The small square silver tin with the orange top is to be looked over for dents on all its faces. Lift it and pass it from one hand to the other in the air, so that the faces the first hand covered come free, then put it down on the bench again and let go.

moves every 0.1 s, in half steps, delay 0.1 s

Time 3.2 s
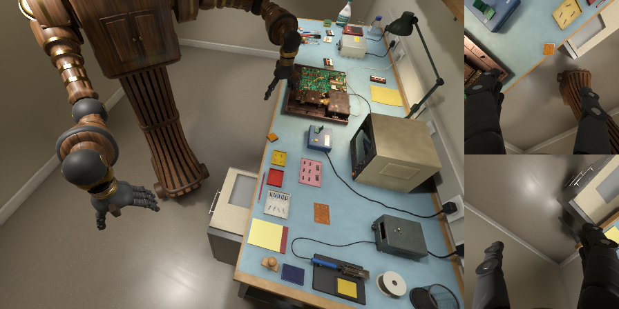C552 R427649311500600500587500549126t500425645i523574647m500574647r477574647e387619382 L557656463500600500413500451126t500576645i523426647m500426647r477426647e532592544

hold
Ri500503499r500503499
Ri500511495r500511495
Ri500517491r500517491
Ri500521487r500521487
Ri500517489r500517489
Ri500511492r500511492
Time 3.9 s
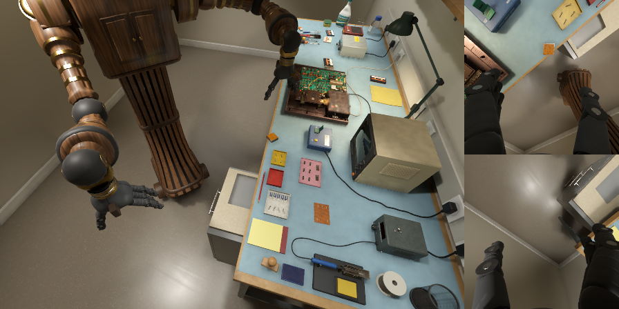C552 R427649311500600500587500549126t500425645i523592637m500574647r477592637e387619382 L557656463500600500413500451126t500576645i523426647m500426647r477426647e532592544

Ri500508494r500508494
hold
hold
Li500498499r500498499
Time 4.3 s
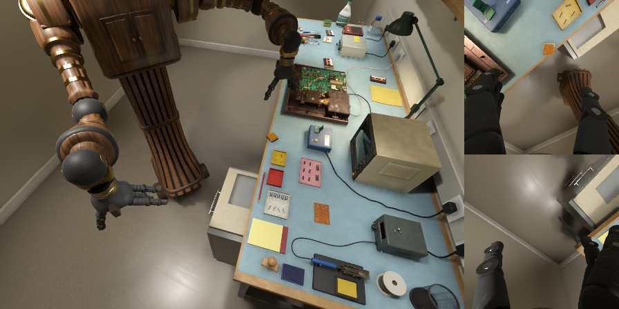C552 R427649311500600500587500549126t500424645i523603629m500574647r477603629e387619382 L557656463500600500413500451126t500576645i523426646m500426647r477426646e532592544

Li500490495r500490495
Li500486493r500486493
Li500480489r500480489
Li500485491r500485491
Li500487491r500487491
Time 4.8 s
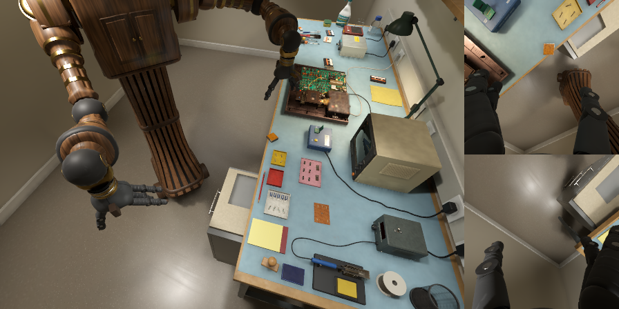C552 R427649311500600500587500549126t500424645i523603629m500574647r477603629e387619382 L557656463500600500413500451126t500576645i523409638m500426647r477409638e532592544

Li500491493r500491493
hold
Rt500501500m500499500 Lt500499500i500497497m500501500r500497497
R512492501498510496500t500509500m500491500 L500508498498500498500t500491500m500509500
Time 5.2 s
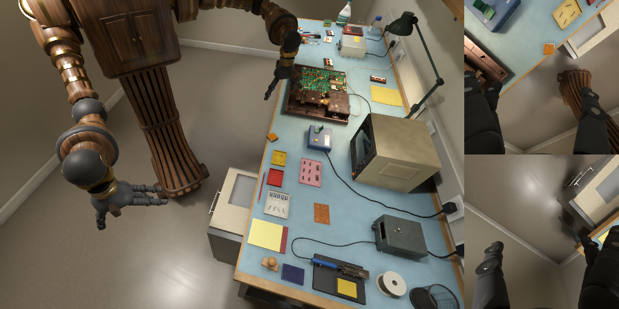C552 R427649311500600500587500549126t500425645i523603629m500574647r477603629e387619382 L557656463500600500413500451126t500576645i523398630m500426647r477398630e532592544

R532482503499526488500t500512500m500488500 L498522496496500498500t500488500m500512500
R546472507500536484500t500511500m500489500 L499534494492500495500t500489500m500511500
R551468509500542482500t500509499m500490499 L499542492491498493500t500491499m500511499
R553466509502542480500t500507499m500489499 L499546492491498493500t500493500m500511500
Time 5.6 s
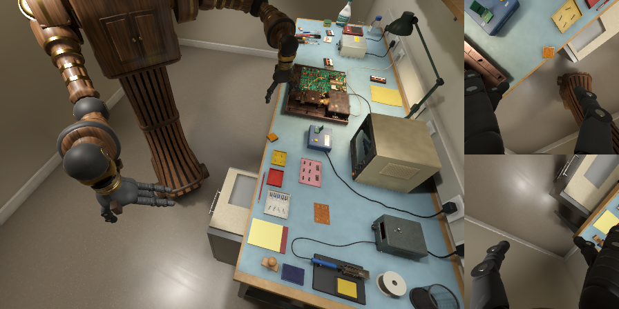C552 R435645312509600498595492530107t500436646i523603629m500561647r477603629e389618382 L557662461503600496413501451108t500564645i523401632m500439647r477401632e531595545

R551466511504542480500t500506500m500489500 L497552490489498493500t500494500m500511500
R549464511506542478500t500506500m500488500 L497554488489498491500t500494500m500512500
R549464511508542479500t500507500m500494500 L497554488489500491500t500493500m500505500
R549462513510540479500t500508500m500495500 L497556490489500493500t500492499m500505500
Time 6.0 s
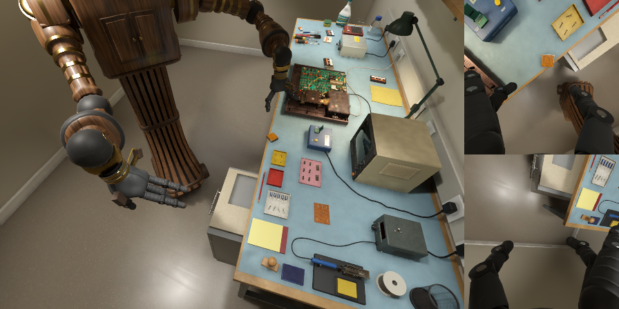C552 R448637314525597496597475494085t500444645i523603629m500546647r477603629e393616383 L557675458509599487414502450085t500556646i523401632m500453647r477401632e525606547

R549460515510540479500t500509500m500496500 L497556490489498493500t500491499m500504500
R549458517512540479500t500509500m500496500 L497556488489498491500t500491500
R547458517516540479500t500498500 L497554488489498491500t500501500m500505500
R545458516518538480500t500502500i500498501m500491500r500498501 L497554490489498491500t500496500i500499499m500512499r500499499
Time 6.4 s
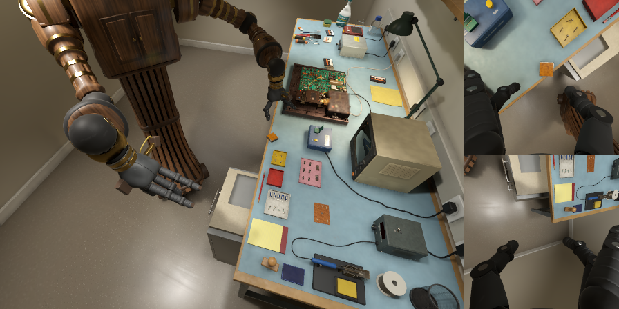C552 R458629317537593496587464466074t500452645i523603629m500543647r477603629e395614384 L556686456514597480414502449074t500548645i523401632m500456647r477401632e520615547

R544456518518536480500i500499500m500499500r500499500 L497556490489498491500t500498500i500496497m500500499r500496497
R544454520520536478500t500505499 L497552490489498493500t500496500m500497500
R542454520522536478500t500505500i500502499r500502499 L499548490491500493500t500497500
R542452522524536480500t500501500m500499500 L499542490493500493500
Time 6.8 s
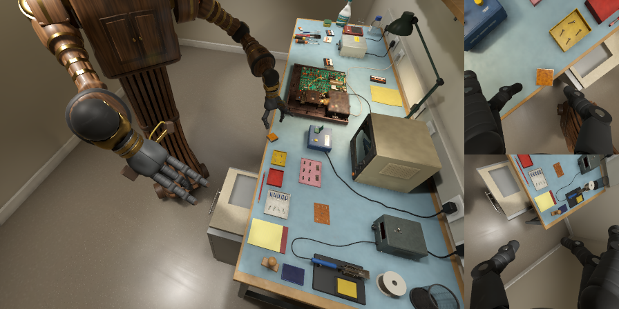C552 R470618322552585497564459435070t500454645i523602629m500541647r477602629e399612385 L556700453521594472415503447071t500546645i523398630m500458646r477398630e509629546

R540452524526534480500t500504500i500499502m500491499r500499502 L499536492
R528466519521524486500t500502500i500499501m500501500r500499501 L498524496498498498500
R511486507
R502496500502502498500i500501499r500501499
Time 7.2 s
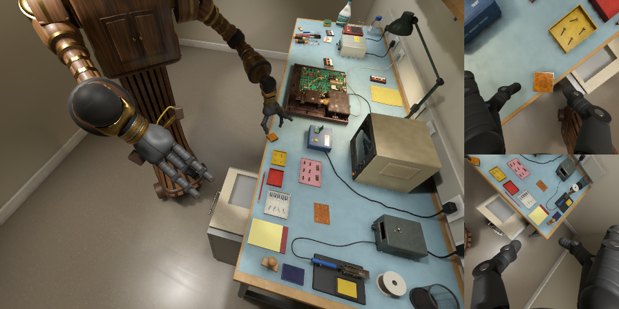C552 R476610325559580498547463420064t500456645i523601630m500538646r477601630e401611386 L556705452523593470415504447070t500545645i523398629m500457646r477398629e505634544

hold
hold
hold
L505518494502500502500m500501500
L507538489506500505500t500496500i500501501m500507500r500501501
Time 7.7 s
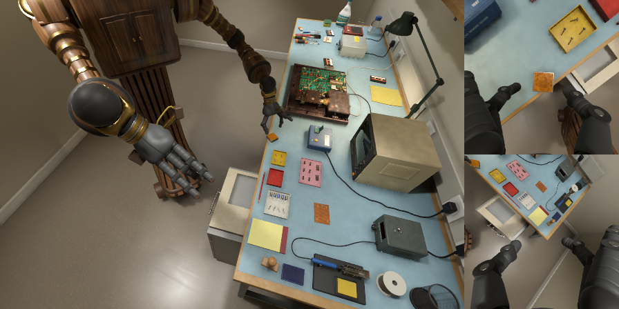C552 R476610325560580498547463420068t500456645i523601631m500542647r477601631e401610385 L556705452523593470416504447070t500545645i523398629m500457646r477398629e505634544

L505546486506500505500t500498500i500500499m500502500r500500499
L503544490504500502500t500495500i500501501m500507500r500501501
L500538496t500499500i500499499m500498500r500499499
L500530500
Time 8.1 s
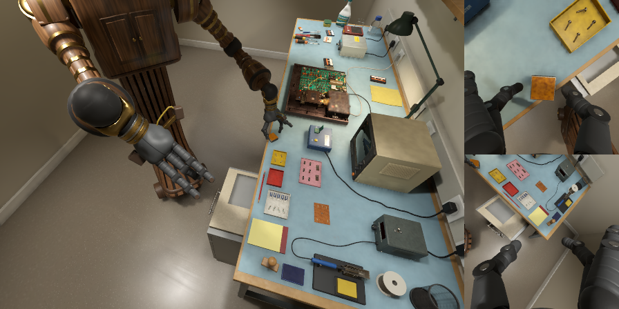C552 R476610325560580498547463420068t500456645i523601631m500542647r477601631e401611385 L557714450520594474415503447064t500543645i523398630m500461647r477398630e501641536

L500516500t500501500
hold
hold
hold
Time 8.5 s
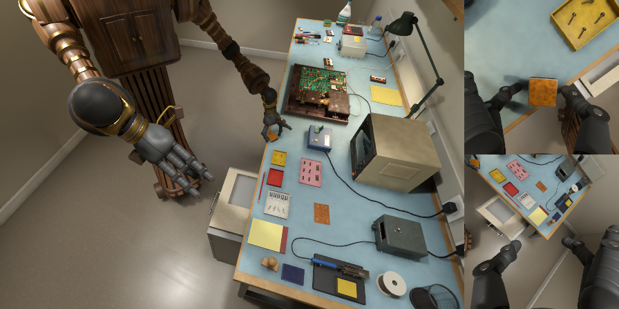C552 R476610325560580498547463420068t500456645i523601631m500542647r477601631e401610385 L557718449520594474415503447065t500542645i523397629m500460647r477397629e499643534

Lt500492500m500509500
Lt500488500m500512500
Lt500488500m500512500
Lt500495500m500503500
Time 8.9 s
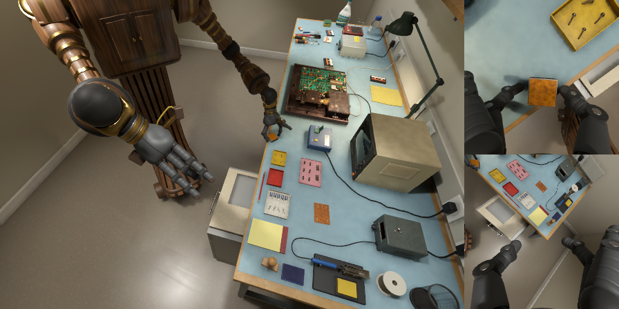C552 R476610325560580498547463420068t500456645i523601631m500542647r477601631e401610385 L557718449520594474415503447055t500537645i523397629m500465647r477397629e499643534

Lt500496499i500502502m500507499r500502502
Lt500492498i500506505m500514497r500506505
Lt500487497m500521494
Li500506505r500506505
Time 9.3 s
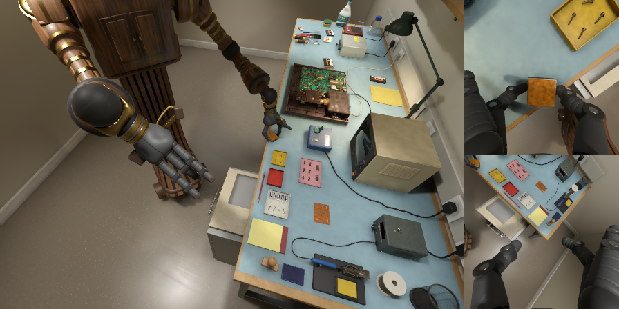C552 R476610325560580498547463420068t500456645i523601631m500542647r477601631e401610385 L557718449520594474415503447044t500532645i523399631m500471647r477399631e499643534

Lt500485496i500506505m500520494r500506505
Li500506505r500506505
Li500507505r500507505
hold
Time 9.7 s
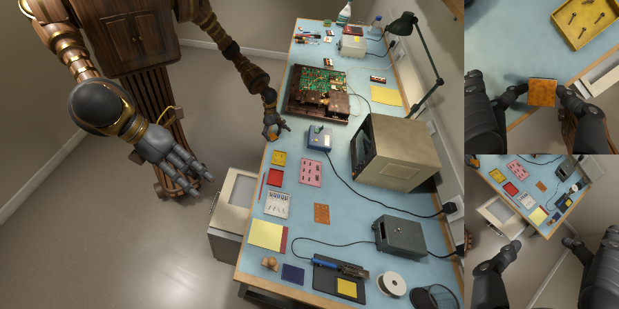C552 R476610325560580498547463420068t500456645i523601631m500542647r477601631e401610385 L557718449520594474415503447043t500532645i523407637m500472646r477407637e499643534

hold
L500468500t500486497i500503502r500503502
L498434498500502500500i500504502r500504502
L495412487500504502500
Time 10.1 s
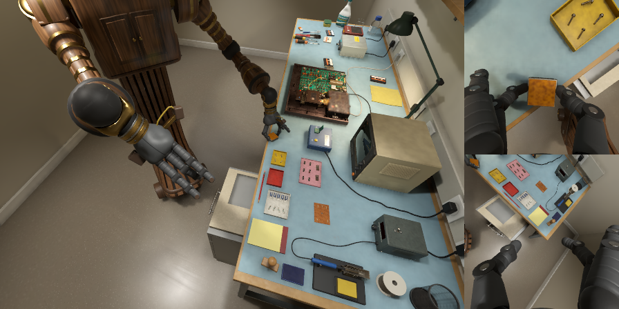C552 R476610325560580498547463420068t500456645i523601631m500542647r477601631e401611385 L557716449520594474415503447043t500532645i523411640m500472646r477411640e500642535

L490406475500506504500
L486408454497508506500i500504502m500520494r500503502
L482420436497508508500i500504502r500504502
L478430421497510508500
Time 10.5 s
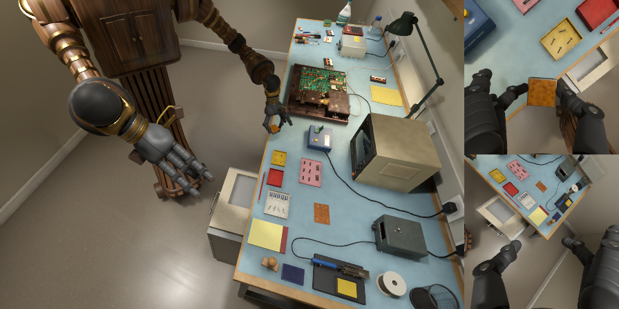C552 R476610325560580498547463420068t500456645i523601631m500542647r477601631e401610385 L555694442516595472413500451043t500532645i523416643m500472646r477416643e508637533

L476438417497510508500i500503501r500501500
L474440415495510506500i500503501r500502501
L474440415495510506500
L474440415495510508500
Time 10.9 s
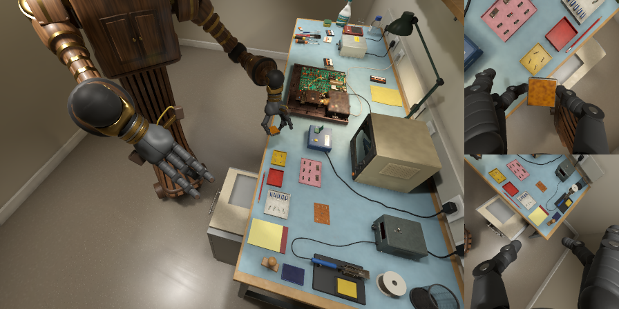C552 R476610325560580498547463420068t500456645i523601631m500542647r477601631e401610385 L550682426510594469410495457043t500532645i523420644m500472646r477419644e507642520

L476442415497510508500
L474442415497510508500
L474440415495510506500
L474440415495510506500
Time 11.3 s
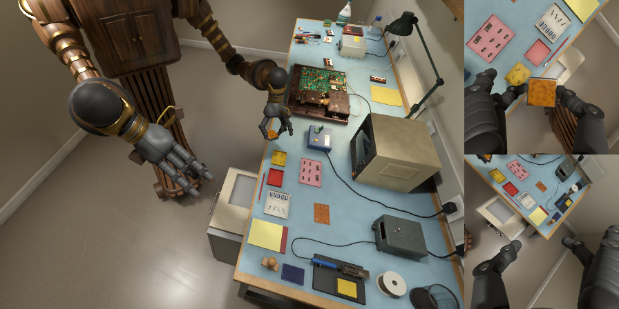C552 R476610325560580498547463420068t500456645i523601631m500542647r477601631e401611385 L544669407501594466407488464043t500532645i523421645m500472646r477420645e505644497

L474440417495510506500
L474440417495510506500
L474440417497510508500
L476442415497510508500
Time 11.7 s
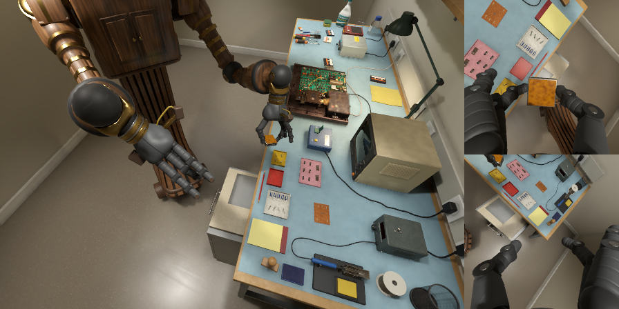C552 R476610325560580498547463420068t500456645i523601631m500542647r477601631e401611385 L538656388494593463406483472043t500532645i523421645m500472646r477420645e502640475

R504498502502502498500 L476442415495510506500
R525494513509508495500 L474440415495510506500
R546490521519516490500 L474438417495510506500
R560488526523522486500 L476440417495508508500
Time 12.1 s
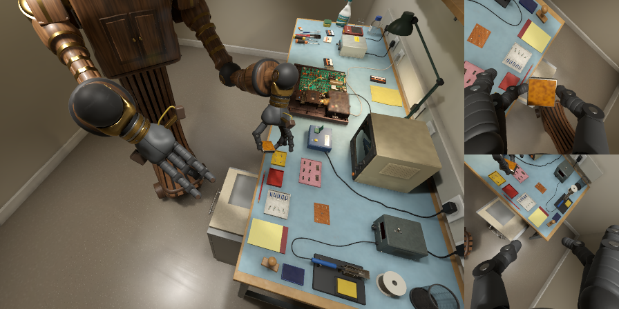C552 R480610326562578500542466416068t500456645i523601631m500542647r477601631e403610387 L531642366485591462405477481043t500532645i523421645m500472646r477420645e499626451

R564490526525524486500 L476442417495508508500
R564492526525522486500 L474440417495510506500
R562494524523522486500 L474440417495510506500
R566504523521520486500 L474442419
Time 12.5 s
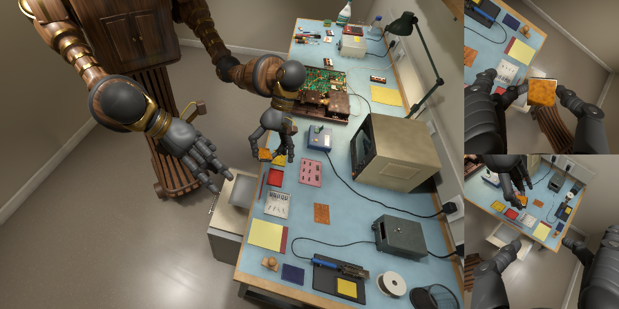C552 R494608332570572503524480405068t500456645i523601631m500542647r477601631e408608390 L526629348478589461405471489043t500532645i523421645m500472646r477420645e497608437

R570518521519518488500 L477448427498502502500
R569536515511510493500 L486468456
R567550509 L497488488
R558548506
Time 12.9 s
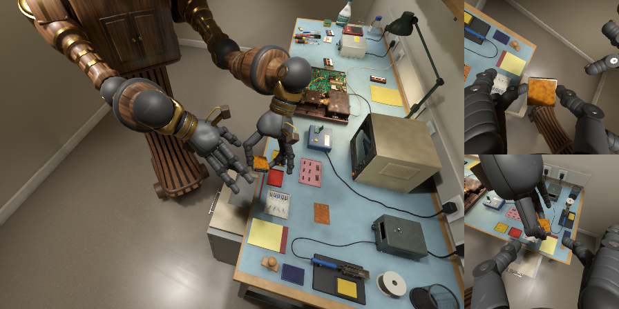C552 R509613335575566503513490401068t500456645i523601631m500542647r477601631e413605393 L521620335475588460405469491043t500532645i523421645m500472646r477420645e496594430

R542536506 L502498504
R520516504
R502504498 L494498499
R494500495
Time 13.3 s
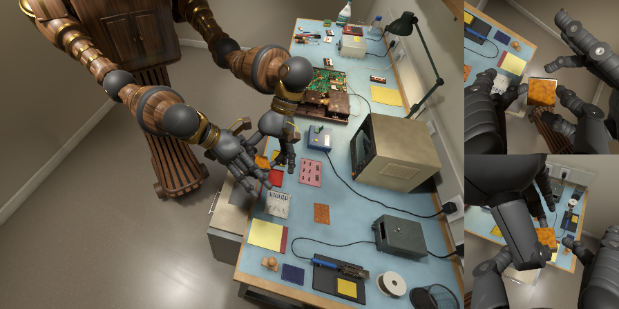C552 R518620336575566503513490401068t500456645i523601631m500542647r477601631e415601394 L522620336475588460405469491043t500532645i523421645m500472646r477420645e496594431

L498500498
hold
hold
hold
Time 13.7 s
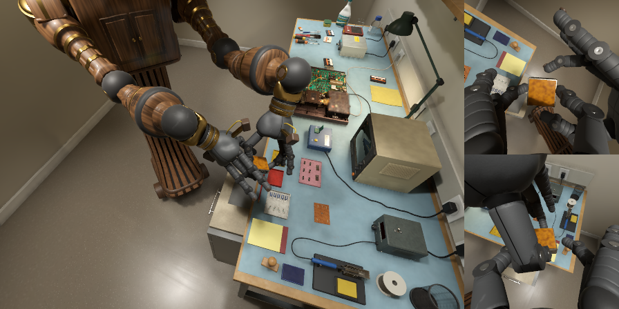C552 R517620335575566503513490401068t500456645i523601631m500542647r477601631e415602393 L521620335475588460405470491043t500532645i523421645m500472646r477420645e496594430

R500498504 L502498504
Rt500511500i500503498m500494500r500503498
Rt500509501m500496501
Rt500509501i500503498m500496501r500503498
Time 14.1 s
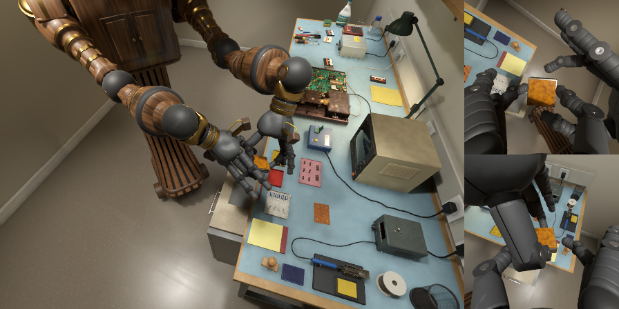C552 R517620336575566503513489401066t500457645i523602630m500541647r477602630e415602393 L522620336476588460405470491043t500532645i523421645m500472646r477420645e496594430

Rt500508501m500496501
Rt500509500m500495500
R498498502t500509500i500502498m500495501r500502498 L498496504
R502498502t500510499m500495500 L500498502
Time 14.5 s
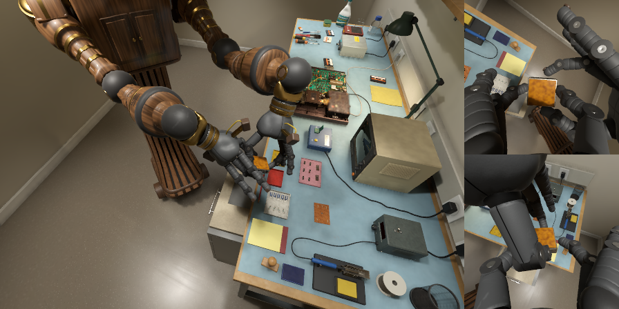C552 R517620336575566503513489401048t500469646i523604628m500535647r477604628e414602394 L521620335475588460405470491043t500532645i523421645m500472646r477420645e496594430

Rt500510499m500495500 L502502502
Rm500494500 L502500502
hold
hold
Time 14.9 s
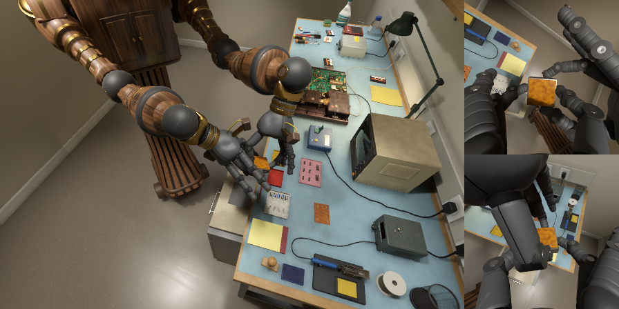C552 R517620336575566503513490401044t500471647i523606626m500533648r477606626e415602394 L522620335476588460405470491043t500531645i523421645m500471646r477420645e496594430

hold
R496498496500502500500 L496500502
hold
hold
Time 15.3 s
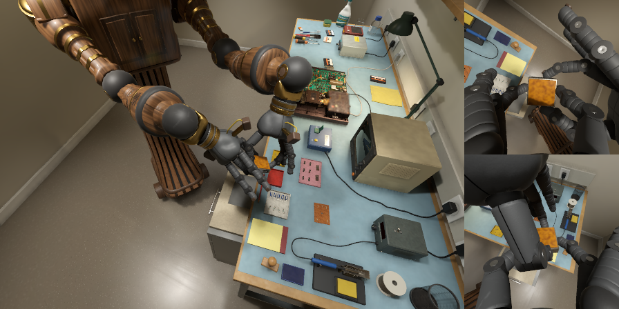C552 R517620336575566503513490401044t500471647i523606626m500533649r477606626e415602394 L522620335476588460405470491043t500531645i523421645m500471646r477420645e496594430

R500498498 Lt500493499m500511498
L500498502t500501500m500501500
L499498506t500502500m500499500
L497496506t500503500m500498500
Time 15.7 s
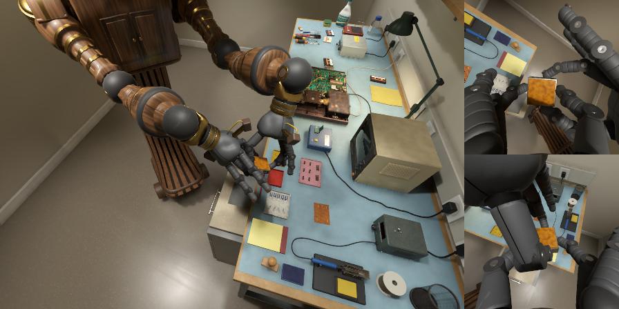C552 R517621336575566503513490401044t500471647i523606626m500533649r477606626e415602394 L522621335476588460405470490044t500532645i523421645m500470647r477420645e496594430

R498498498 L496498500t500503500m500497500
L498500496t500507500i500493497m500493500r500493496
Lt500506500i500485492r500487492
Lt500504500i500484491r500483489
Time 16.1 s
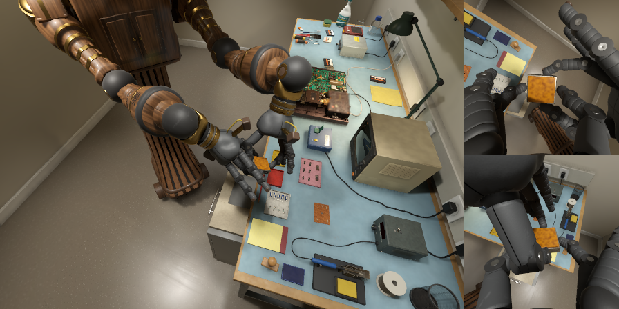C552 R517620336575566503512490401044t500473647i523606626m500535649r477606626e415602393 L522620335475588460405469491054t500537645i523418643m500466647r477418643e496594430

L500498502i500488492r500487491
Li500492494r500489492
Lr500493494
L500498502i500496497
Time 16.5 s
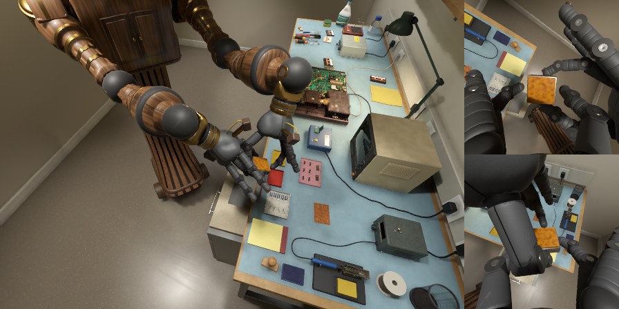C552 R517620336575566503512490401044t500473647i523606626m500535649r477606626e415602393 L522620335475588460405469491059t500539645i523404635m500463647r477402633e496594430

L500498504i500496496r500498498
L500496504i500496496
R502498502 L505484511
L514462519
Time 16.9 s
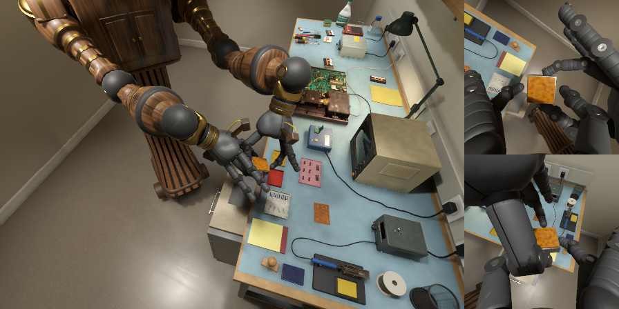C552 R517620336575566502512490401044t500473647i523606626m500535649r477606626e415602394 L521620335475588460405470491059t500539645i523402633m500463647r477398629e496594430

R499498488500504498500 L525444529
R497494468500512496500 L538434538
R495492453498522496500 L556440546
R495492449498528496500 L570450549
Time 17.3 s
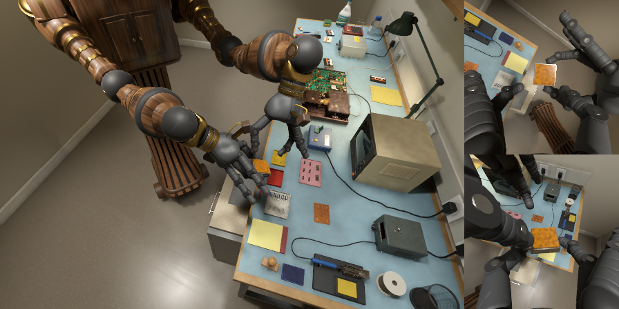C552 R517620332576565500508490401044t500473647i523606626m500535649r477606626e414601392 L527609341476588460405470491059t500539645i523402633m500463647r477398629e500592432

R495492447501532494500 L576460548
R495492447499532492500 L580462546
R495494447499532492500 L574466543
R495494447499532494500 L563470538
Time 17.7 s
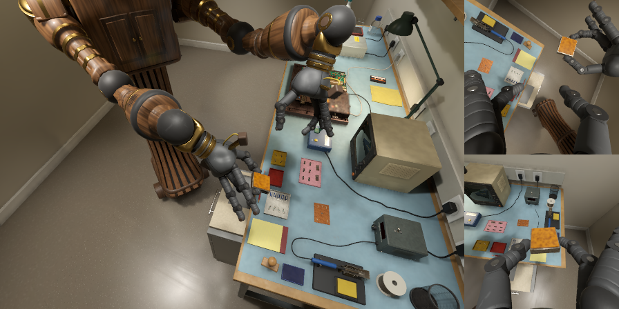C552 R516618320576562482485490402044t500473647i523606626m500535649r477606626e413600391 L544600351475588460405469491059t500539645i523402633m500463647r477398629e509583437

R495490447499532494500 L540478526
R495492447499532494500 L517490512
R495494447499532494500
R497494447499532494500
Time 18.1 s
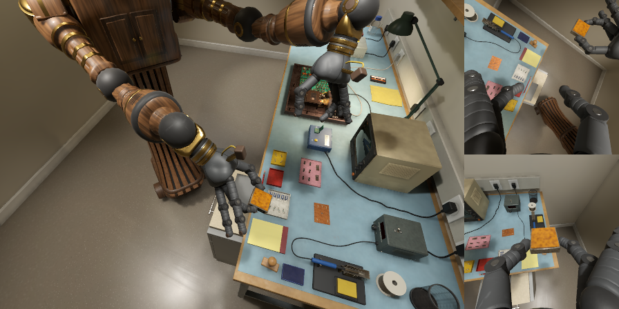C552 R515617308573558464462490408044t500473647i523606626m500535649r477606626e413597390 L553596357475588460405469491059t500539645i523402633m500463647r477398629e514575440

R498494460499524494500
hold
R498496500500504500500
R496496502 L496496500
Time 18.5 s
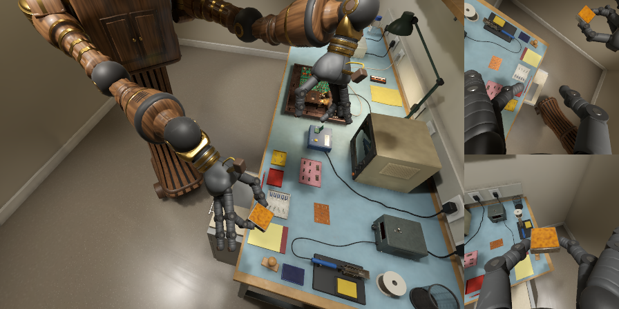C552 R515616300568555452447492416044t500473647i523606626m500535649r477606626e414590388 L554596358475588460405469491059t500539645i523402633m500463647r477398629e514575440

R496498498
hold
L500500498
L500500498
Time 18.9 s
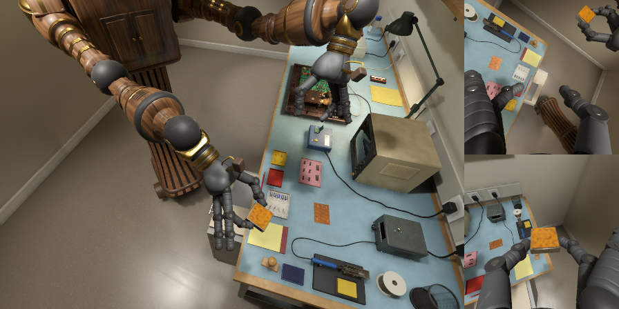C552 R514616299567556451446492416044t500473647i523606626m500535649r477606626e414590388 L553596357475588460405469491059t500539645i523402633m500463647r477398629e514575440

hold
hold
L500498504
hold
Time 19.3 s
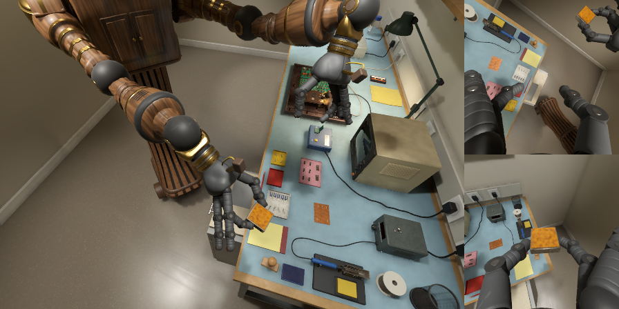C552 R514616299567556451446492416044t500473647i523606626m500535649r477606626e414591388 L553596357475588460405469491059t500539645i523402633m500463647r477398629e514574440

hold
R500502500 L500502502
R500508502e500508500 L498506502e500506500
R498514502e500520500 L498514502e500512500
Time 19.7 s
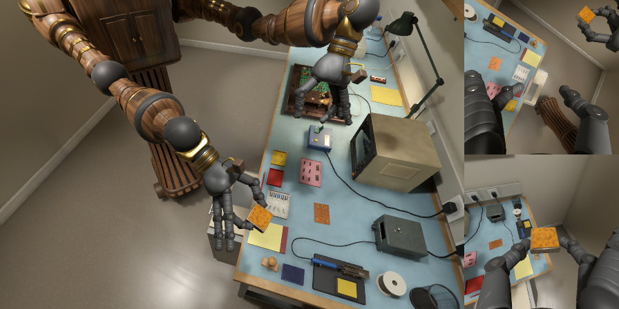C552 R514617299567556451446492416044t500473647i523606626m500535649r477606626e414591388 L553596356475588460405469491059t500539645i523402633m500463647r477398629e514575440

R502522502e500526500 L500522502e500524500
R504530500e500528500 L502530502e502530502
R502538500e500534500 L502538500e502536500
R500542502e500540500 L502542502e500540500
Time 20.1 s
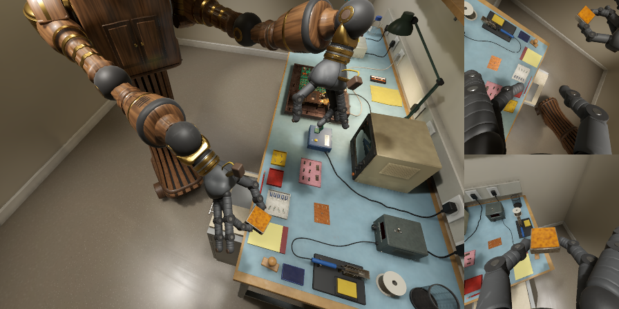C552 R514622300567556451446492416044t500473647i523606626m500535649r477606626e414596388 L553601357475588460405469491059t500539645i523402633m500463647r477398629e514580440

R498548502e500544500 L498548502e500548500
R498546502e500546500 L498546502e500548500
R496546500e498548500 L496546500e498544500
R498538498e498542500 L498540500e500538500
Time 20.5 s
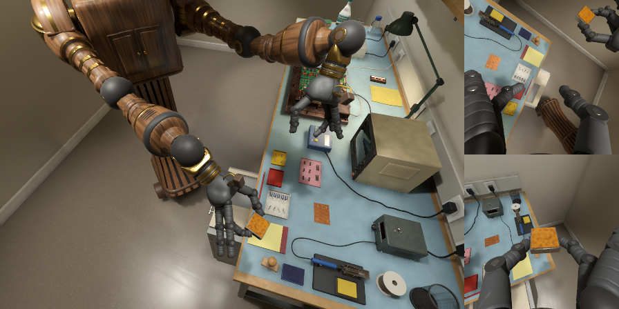C552 R514633300567556451446492416044t500473647i523606626m500535649r477606626e414608388 L553613357475588460405469491059t500539645i523402633m500463647r477398629e514593440

R498538498e500540500 L498540500e500538500
R500536500e500540500 L500536502e500536500
R500540502e500544500 L500540502e500540500
R500540502e500546500 L498544502e500542500
